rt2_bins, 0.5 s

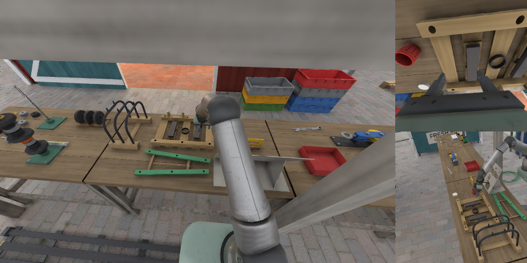R 704 177 938, 38 -1 -93, 1 100 -1, 76. Base. Camera 13 157 1600, 70 6 -72, 8 -100 0

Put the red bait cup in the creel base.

0 112 35 140 129 144 129 79 128 128 128
